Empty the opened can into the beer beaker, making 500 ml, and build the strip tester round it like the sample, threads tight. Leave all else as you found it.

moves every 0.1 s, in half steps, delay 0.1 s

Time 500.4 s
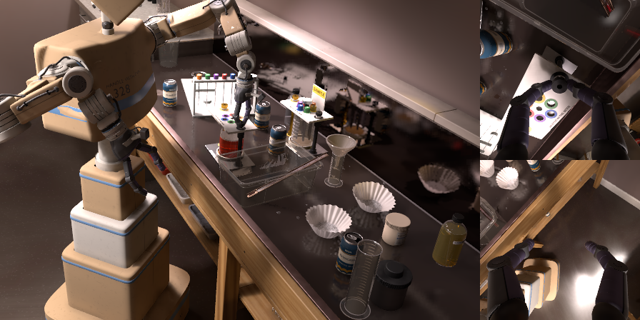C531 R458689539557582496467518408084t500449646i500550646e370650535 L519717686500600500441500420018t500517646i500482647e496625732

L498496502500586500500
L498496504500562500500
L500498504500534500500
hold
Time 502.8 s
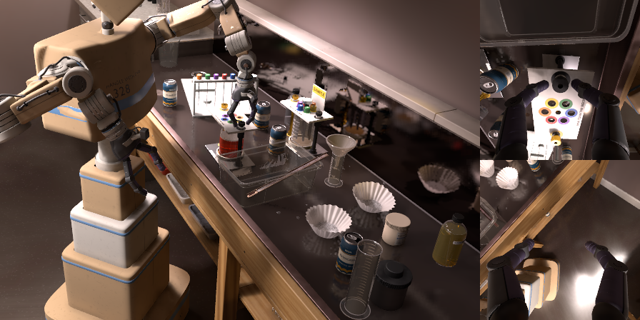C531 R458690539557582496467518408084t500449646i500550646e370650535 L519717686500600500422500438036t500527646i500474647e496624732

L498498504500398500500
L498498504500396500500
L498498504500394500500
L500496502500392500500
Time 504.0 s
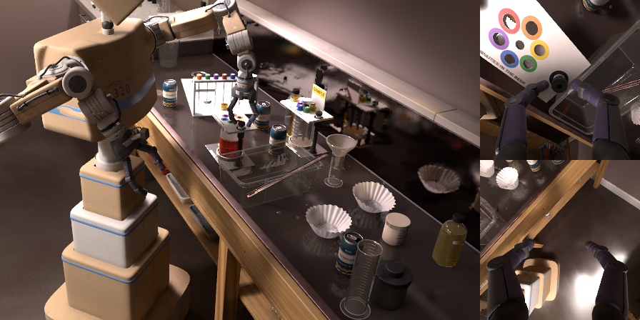C531 R458689539557582496467519408084t500449646i500550646e370650535 L519717686500600500597500476036t500527646i500474647e499630734

L498496502500396500500e499498496
L498498504498392500500e500500500
L498498504498394500500e499496496
L498498504500396502500
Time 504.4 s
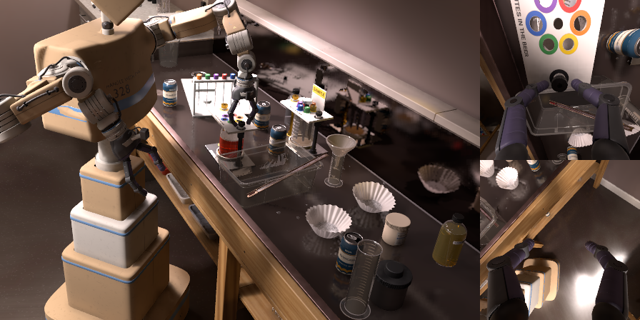C531 R458689539557582496467519408084t500449646i500550646e370650535 L519717686500600500586500551036t500527646i500474647e499630734

L500498504500396502500e501504494
L500498504500392500500e499498494
L498496502500394500500
L498496502500394500500e500500496
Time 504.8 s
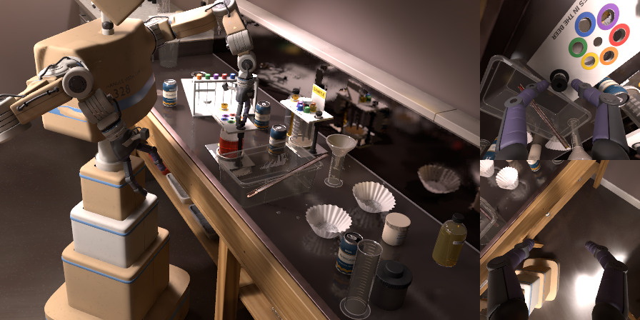C531 R458689539557582496467519408084t500449646i500550646e370650535 L519717686500600500516500599036t500527646i500474647e499630734

L498498504500394500500
L498498504500396500500e499498494
L500500504500394500500
L500496502498398500500e502506498
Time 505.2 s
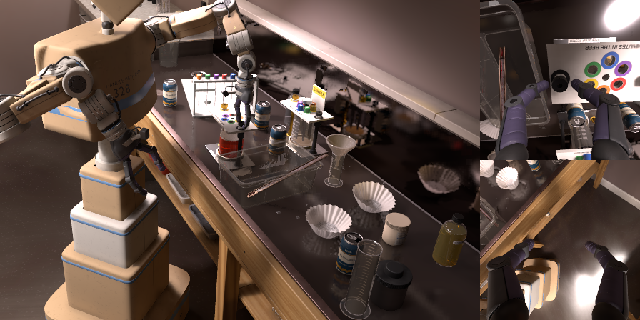C531 R458690539557582496467518408084t500449646i500550646e370650535 L519717687500600500451500587036t500527646i500474647e499630734

L498498502498414500500
L498498504500438500500e500502496
L498498504500466500500
L498496504500488500500
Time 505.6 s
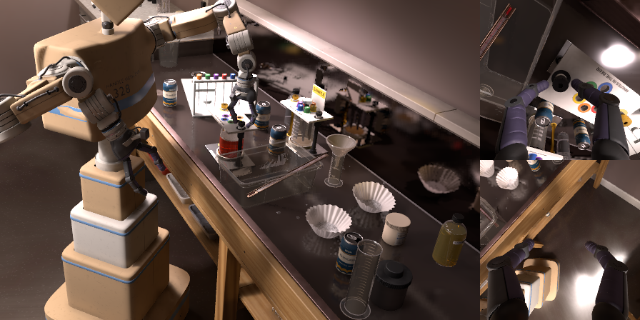C531 R458690539557582496467518408084t500449646i500550646e370650535 L519717686500600500412500548036t500527646i500474647e499631734

hold
L500498504
Lt500495500i500505500
hold
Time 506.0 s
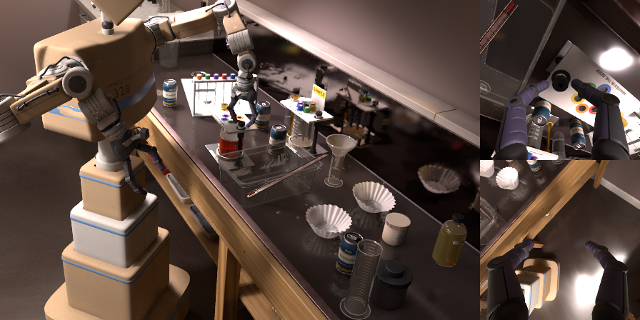C531 R458690539557582496467519408084t500449646i500550646e370650535 L519717687500600500411500546036t500526646i500474647e499630734

L498498502t500495500i500505500
Lt500495500i500505500
Lt500495500i500505500
Lt500500501i500505500
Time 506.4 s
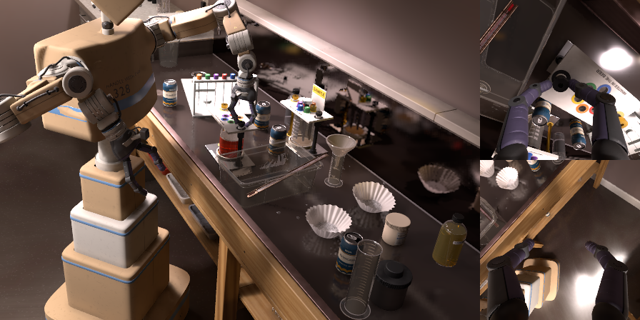C531 R458690539557582496467518408084t500449646i500550646e370650535 L519717686500600500411500546024t500520646i500480647e499631734

Lt500501500i500505500
Lt500496498i500505498
Lt500490496i500511495
Lt500485494i500517492
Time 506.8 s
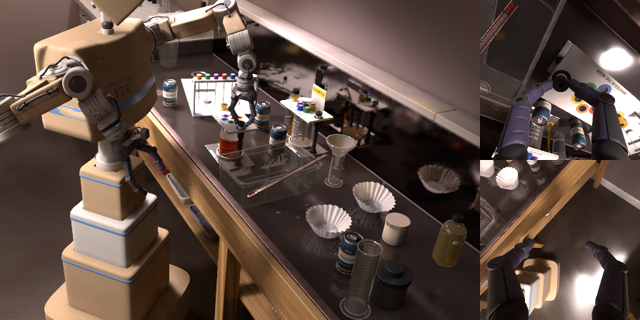C531 R458690539557582496467519408084t500449646i500550646e370650535 L519717686500600500411500546021t500520646i500483647e499630734

L498498504500504500500t500485495i500518493
L498496504500522500500
L498496504500546500500i500518493
L500498502498574500500t500487495
